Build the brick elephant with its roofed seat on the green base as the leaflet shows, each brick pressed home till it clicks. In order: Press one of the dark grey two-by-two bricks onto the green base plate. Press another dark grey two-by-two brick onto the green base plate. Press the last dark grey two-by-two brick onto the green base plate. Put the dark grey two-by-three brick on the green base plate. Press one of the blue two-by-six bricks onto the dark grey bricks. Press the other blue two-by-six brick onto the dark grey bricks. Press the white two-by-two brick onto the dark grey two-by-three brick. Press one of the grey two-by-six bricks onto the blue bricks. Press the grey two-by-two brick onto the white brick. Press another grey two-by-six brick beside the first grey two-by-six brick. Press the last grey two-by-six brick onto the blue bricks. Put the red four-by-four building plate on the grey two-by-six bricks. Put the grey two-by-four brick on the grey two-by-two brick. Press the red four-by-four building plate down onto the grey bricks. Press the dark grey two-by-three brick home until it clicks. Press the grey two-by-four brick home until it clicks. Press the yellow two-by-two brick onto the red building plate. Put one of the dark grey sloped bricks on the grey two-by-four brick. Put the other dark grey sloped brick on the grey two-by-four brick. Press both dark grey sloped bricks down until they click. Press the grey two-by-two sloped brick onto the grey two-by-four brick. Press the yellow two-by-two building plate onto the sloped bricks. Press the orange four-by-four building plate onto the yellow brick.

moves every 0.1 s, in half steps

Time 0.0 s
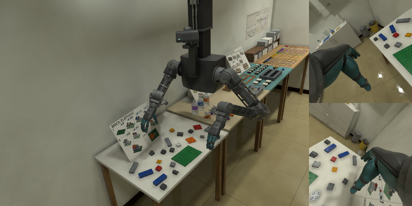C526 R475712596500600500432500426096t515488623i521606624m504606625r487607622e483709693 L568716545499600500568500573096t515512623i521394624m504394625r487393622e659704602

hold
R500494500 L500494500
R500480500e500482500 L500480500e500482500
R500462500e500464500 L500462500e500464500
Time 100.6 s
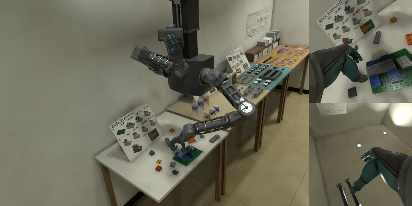C526 R512561569463409519511475404096t515488623i521606624m504606625r487607622e466596644 L513747570502600501584499445053t515487624i523420625m506419625r490459565e618671549

L430544442497470503500e450530494
L452550458497474503500i501500500
L471550473497480503500
L488536489499488502500
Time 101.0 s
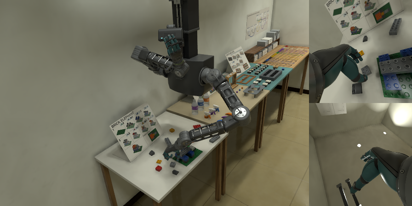C526 R512561569463409519511475404096t515488623i521606624m504606625r487607622e466596644 L504757562500600500591500459052t515487624i524420625m506419625r490459566e610677549

hold
hold
hold
hold
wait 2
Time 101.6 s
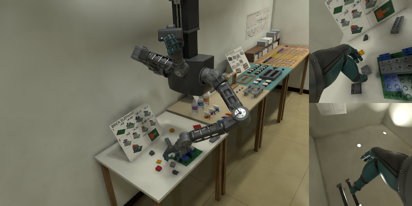C526 R512561569463409519511475404096t515488623i521606624m504606625r487607622e466596644 L503757562500600500592500460052t515487624i524420625m506419625r490459566e609678549

L499524498t500495500i500505500m500505500
L498544499
L498550501501500498500i500505500
L500536500t499496500i500505500m500504500
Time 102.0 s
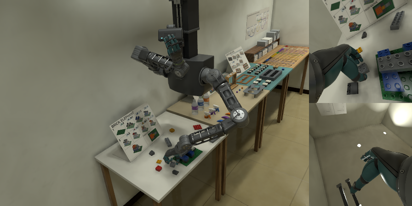C526 R512561569463409519511475404096t515488623i521606624m504606625r487607622e466596644 L503764562500600500592500460044t516483624i524424625m506424625r490459566e607681550

L499520498500500500500t499496500i500505500m500504500
Li500505500m500504500
L500502500t500496500i500505500m500504500
Lt500496500i500505500m500504500
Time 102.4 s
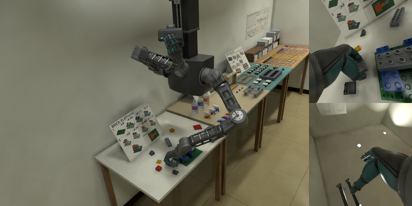C526 R512561569463409519511475404096t515488623i521606624m504606625r487607622e466596644 L503767562500600500592500460034t515479624i524430625m506429625r490459566e607682550

Lt500496500i500505500m500504500
Lt500496500i500506500m500504500
Lt500501500i499501500m500504500
L500496500t501496499i499503499m500501499
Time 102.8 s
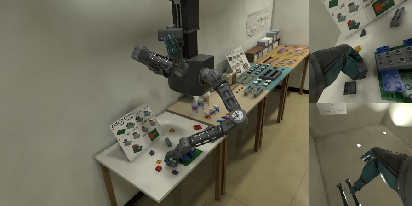C526 R512561569463409519511475404096t515488623i521606624m504606625r487607622e466596644 L503767562500600500592500460029t515477625i524434626m506433625r490459566e607682550

L502482499500502500500t501488497i499505498m500503498r500500498
L501460502500504500500t502480495i499508497m500505497r500500497
L506438505500508500500t502480495i499509497m500507498
L512422511500512500500t502482496r500500497
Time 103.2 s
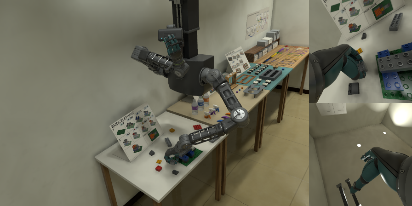C526 R512561569463409519511475404096t515488623i521606624m504606625r487607622e466596644 L504760562500600500591500458027t515475624i524434625m506433624r490459563e608679549

L531420526500514500500i499510498r500500497
L547428544500516500500
L565450558502518499500m499508497r500500497
L574470565502518499500
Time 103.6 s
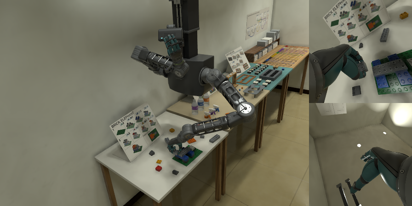C526 R512561569463409519511475404096t515488623i521606624m504606625r487607622e466596644 L512745570500600500585500448027t515475624i524434626m507432625r490459560e618672549

L580488570502518499500e556462512
L580496572500518500500t501483495i498510497r500499497
L580504570500516500500
L575508567501516498500
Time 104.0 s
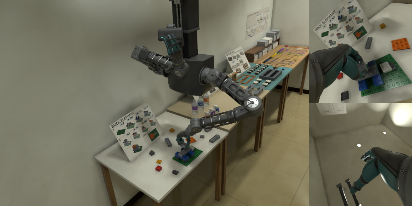C526 R512561569463409519511475404096t515488623i521606624m504606625r487607622e466596644 L528744584500600499579500438027t515475624i524434626m506433625r490459557e629665552

L565516558501514498500r500499499
L551522545502512499500
L531532528500508500500
L514534512500506500500
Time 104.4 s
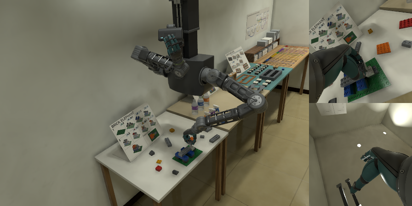C526 R512561569463409519511475404096t515488623i521606624m504606625r487607622e466596644 L539749594500600500573500432027t514475624i524434626m506433625r490458556e634662555

L503524503
L500510500
hold
hold
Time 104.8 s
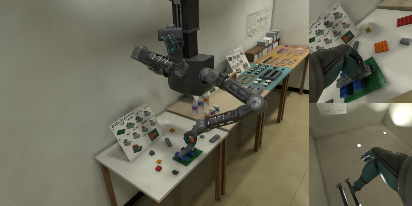C526 R512561569463409519511475404096t515488623i521606624m504606625r487607622e466596644 L539752594500600500572500431027t514475624i524434626m506433625r490458556e633664555

hold
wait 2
L500510500501496498500
L500518500505492496500
L502516501
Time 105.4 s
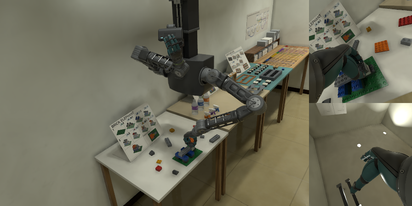C526 R512561569463409519511475404096t515488623i521606624m504606625r487607622e466596644 L539754594502600502575500433027t514475624i524434626m506433625r490458556e632665555

L503508503502496499500
L501504504
L496502501
L494502495
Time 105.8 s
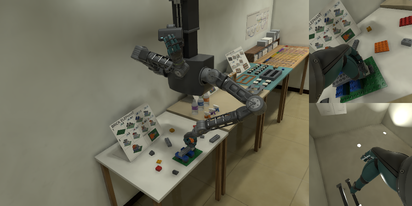C526 R512561569463409519511475404096t515488623i521606624m504606625r487607622e466596644 L539755595502600502575500434027t514475624i524434626m506433625r490458556e632666555

L496500493
L503502495
L506502498
L507502502
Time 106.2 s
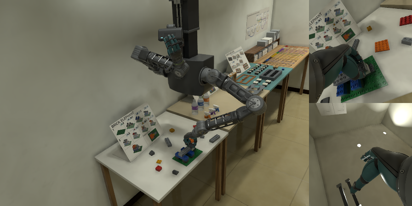C526 R512561569463409519511475404096t515488623i521606624m504606625r487607622e466596644 L539755594502600502575500434027t514475624i524434625m506433625r490458556e632665555

L506502505
L500502506
L495502506
L494504502
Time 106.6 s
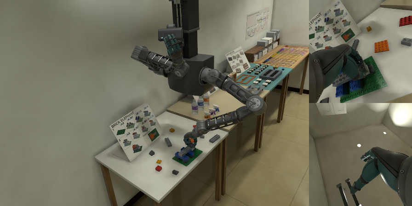C526 R512561569463409519511475404096t515488623i521606624m504606625r487607622e466596644 L539755595502600502575500434027t514475624i524435625m506433624r490458556e632666555

L495504497
L498504494
L500504494
L503504495
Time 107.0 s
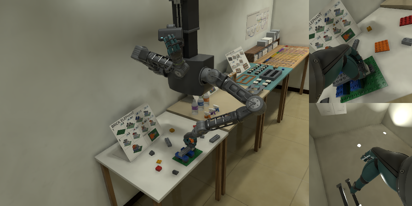C526 R512562569463409519511475404096t515488623i521606624m504606625r487607622e466596644 L539755594502600502575500434027t514475624i524434625m506433624r490458556e632666555

L502504499
hold
hold
L502506501t502479494i499511497m500508498r500499500
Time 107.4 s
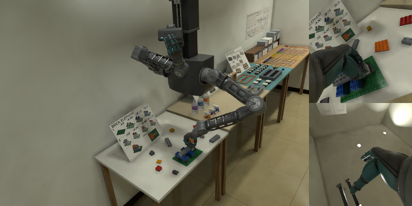C526 R512561569463409519511475404096t515488623i521606624m504606625r487607622e466596644 L539755594502600502575500434027t514475624i524434625m506433624r490458556e632666555

L502510501t503472491i498514495m500511496
L502514501i498515495m500512496
L502516501t503471490
L502518501m499512496
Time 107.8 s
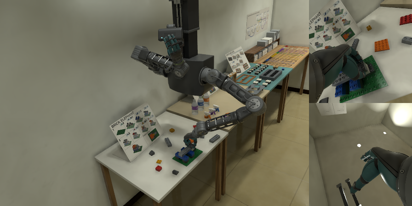C526 R512561569463409519511475404096t515488623i521606624m504606625r487607622e466596644 L539756594501600502575500434026t514475624i524435625m506433624r490457556e632666555

L502516501
hold
L502514501
L502506501
L501500502
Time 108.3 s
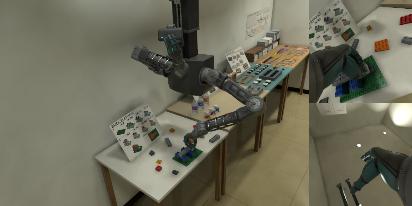C526 R512562569463409519511475404096t515488623i521606624m504606625r487607622e466596644 L539756594502600502575500434026t514475624i524435625m506433624r490457556e632666555

L501500502
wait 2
L500498500t502485496i499508498m500507498
L500496500t500499500i500501500m500501500
L500494500t500502500i500498500m500498500
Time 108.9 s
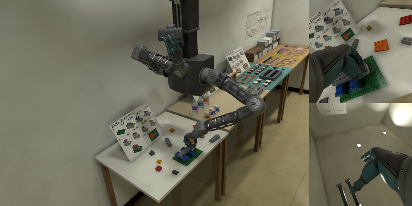C526 R512561569463409519511475404096t515488623i521606624m504606625r487607622e466596644 L539756594502600502575500434027t514476624i524434625m506433625r490457556e632666555

L500488500t500504500i500496500m500496500
L500472500t500509500i500488500m500489500r500501502
L496458501500502500500t501522500i500476500m500478500r500502506
L484452511500508500500t501529500i500469500m500473501r500503507
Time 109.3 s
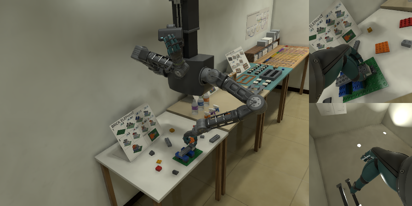C526 R512561569463409519511475404096t515488623i521606624m504606625r487607622e466596644 L539751594502600502575500434050t514486624i524421626m506421625r490458558e633664555

L466454525500514500500t501524499i500473499m500473500r500502506
L440474545500524500500t501515498r500501504e437546477
L420498562501530502500r500500503e403572475
L409514571501534502500
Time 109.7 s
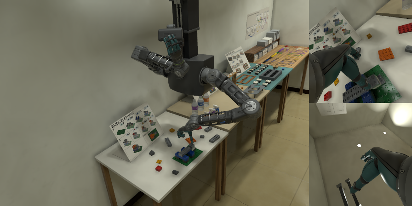C526 R512562569463409519511475404096t515488623i521606624m504606625r487607622e466596644 L529745602502600502564500423096t515511623i524396625m506395625r490460565e622671551

L409518573501536502500i500498499m500499500
L411522571499536502500
L412524568499534502500
L417526565499532502500
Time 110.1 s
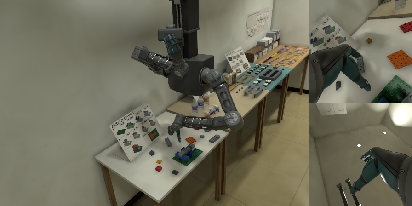C526 R512561569463409519511475404096t515488623i521606624m504606625r487607622e466596644 L511749616501600501544500410096t515512623i523398626m506394625r490460566e597687551

L427530557501530502500
L446536543501524502500
L467540529498518501500
L486530515498510501500
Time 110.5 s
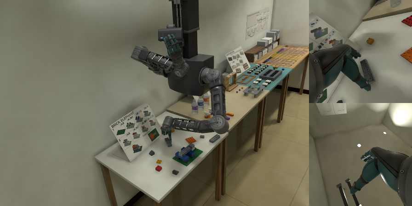C526 R512561569463409519511475404096t515488623i521606624m504606625r487607622e466596644 L499756625501600500527500404096t515512623i523398626m506394625r490460566e579694556

hold
hold
hold
hold
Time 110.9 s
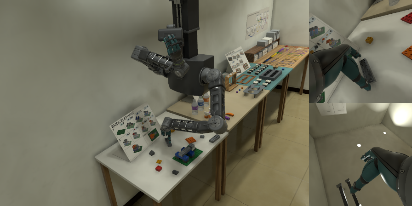C526 R512561569463409519511475404096t515488623i521606624m504606625r487607622e466596644 L498758626500600500525500403096t515512623i523398626m506394625r490460566e578695557

hold
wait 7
L502520499
L504538499
L506542500500502500500
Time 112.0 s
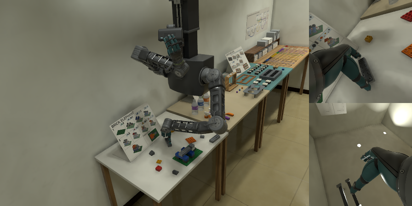C526 R512561569463409519511475404096t515488623i521606624m504606625r487607622e466596644 L499761626500600500525500403096t515512623i523398626m506394625r490460566e578696558

L502532499
L500522500
L500512500
hold
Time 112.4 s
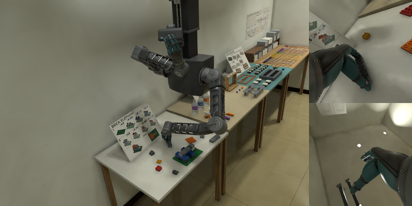C526 R512561569463409519511475404096t515488623i521606624m504606625r487607622e466596644 L499766626500600500525500403096t515513623i523398625m506394625r490460566e578697559

Li500495498
hold
Li501494498
Li501495498
Li500497499
hold
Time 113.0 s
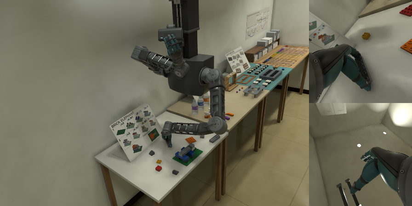C526 R512561569463409519511475404096t515488623i521606624m504606625r487607622e466596644 L499766626500600500525500403096t515512623i524393624m506394625r490460566e578697559

Li500501500
Lt500490502i500506502m500505500
Li500507502
Lt500491501i500508501m500505500
Lt500498500i500502500m501500500
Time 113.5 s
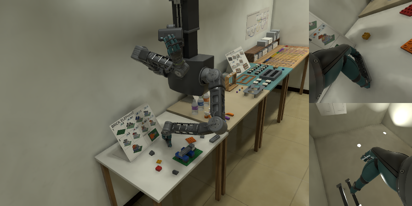C526 R512561569463409519511475404096t515488623i521606624m504606625r487607622e466596644 L499766626500600500525500403094t515507624i524398625m506398625r490460566e578697559

Lt500491502i500503501m500503500r500500499
Lt501483503i500506502m500507501r500500497
Lt501478503i499511503m500510501
Lm500511501r500500497
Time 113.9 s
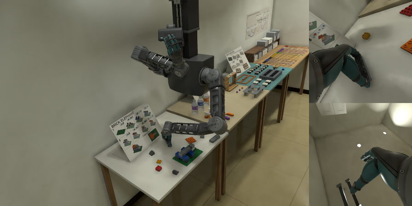C526 R512561569463409519511475404096t515488623i521606624m504606625r487607622e466596644 L499766626500600500525500403092t515505625i524397625m506398625r490460563e578697559

Li499512503r500500497
hold
L500502500r500500497
hold
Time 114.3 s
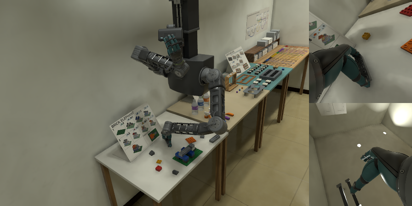C526 R512561569463409519511475404096t515488623i521606624m504606625r487607622e466596644 L499766626500600500525500403092t515505625i524397625m506398626r490460560e578697559

L499498498r500499497
L503484495500504500500
L505468488500510500500
L514462471502524499500r500499498
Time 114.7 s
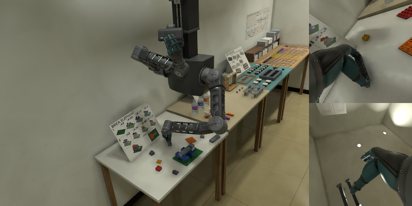C526 R512562569463409519511475404096t515488623i521606624m504606625r487607622e466596644 L500762624500600500520500402092t515505625i524397625m506399626r490459557e578696558

L525464451502538499500
L532468432500550500500e501460468
L537470422500556500500e501458468
L540470417500560500500e502460472
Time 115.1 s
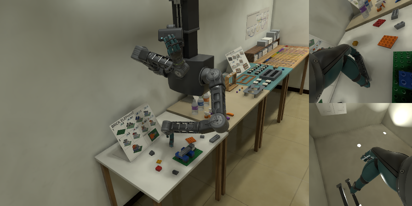C526 R512562569463409519511475404096t515488623i521606624m504606625r487607622e466596644 L507756611500600500485500401092t515505625i524398625m506399626r490458556e579689552

L543470414500560500500e503462476
L542472416500560500500
L540476419499558498500
L536482426499554498500
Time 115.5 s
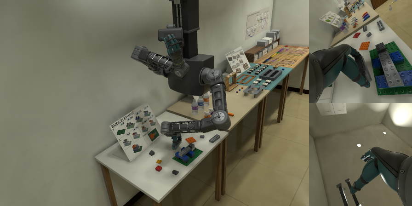C526 R512561569463409519511475404096t515488623i521606624m504606625r487607622e466596644 L515750594499600501447500415092t515505625i524398625m506399626r490458556e580682548

L533490436499546498500
L522506456499532498500
L512520478500518500500
L504520493
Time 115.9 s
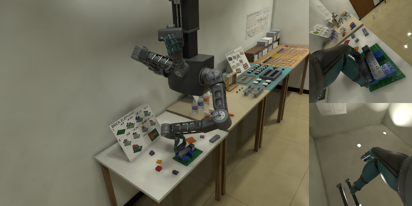C526 R512561569463409519511475404096t515488623i521606624m504606625r487607622e466596644 L519752586500600501431501427092t515505625i524398625m506399626r490458556e581679547

L502510499498502501500
hold
L500498500
hold
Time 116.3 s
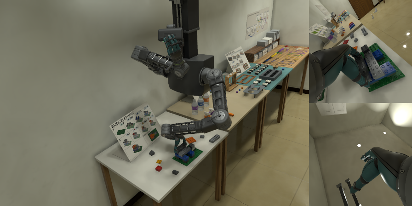C526 R512561569463409519511475404096t515488623i521606624m504606625r487607622e466596644 L519752586500600500431500427092t515505625i524398625m506399626r490458556e581679547

hold
hold
L502506499497500497500
L505510496496500493500
L506510498496500495500
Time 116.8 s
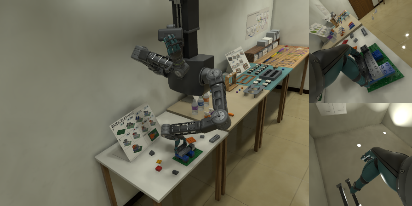C526 R512561569463409519511475404096t515488623i521606624m504606625r487607622e466596644 L520753586502600499431500428092t515505625i524398625m506399626r490458556e580680547

L506506500
L504502499
L501502496
L496500493
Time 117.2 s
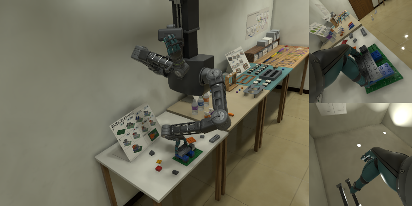C526 R512561569463409519511475404096t515488623i521606624m504606625r487607622e466596644 L520754585502600498431500427092t515505625i524398625m506399626r490458556e580680547

L496502495
L499502496
L502502499
L504502501
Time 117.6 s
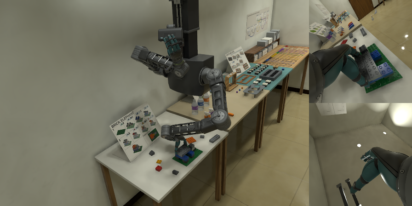C526 R512561569463409519511475404096t515488623i521606624m504606625r487607622e466596644 L520754585502600498431500427092t515505625i524398625m506399626r490458556e580680547

L507502504
hold
L502502501
L497504497
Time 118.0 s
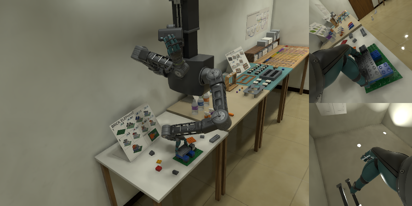C526 R512561569463409519511475404096t515488623i521606624m504606625r487607622e466596644 L521754585502600498431500427092t515505625i524398625m506399626r490458556e581680547

L496504495
hold
L497504497
L498504501
hold
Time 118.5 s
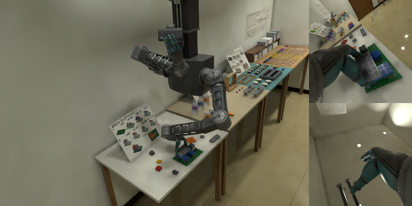C526 R512561569463409519511475404096t515488623i521606624m504606625r487607622e466596644 L521754585503600498431500427092t515505625i524397625m506399626r490458556e580680547

hold
L499508502t501469501i499516503m499515500r500499500
L499514502t502464500i499519503m499517500
L499520502t502463500m499518500
L501524502t501464500
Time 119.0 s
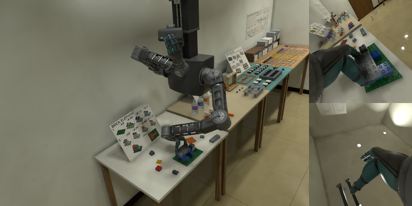C526 R512561569463409519511475404096t515488623i521606624m504606625r487607622e466596644 L520755585503600498431500428091t516504625i524398625m506398625r490457556e580680547

L501526502t501464499m500518500
L501524502
hold
L501520504
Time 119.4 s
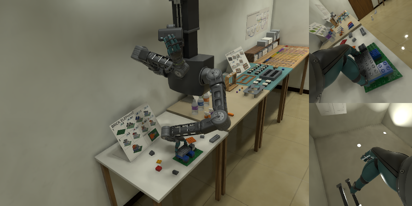C526 R512561569463409519511475404096t515488623i521606624m504606625r487607622e466596644 L520756585503600498431501428091t516503624i524397625m506398625r490457556e580681548

L501510504e498496499
L501500504
L501498504
hold
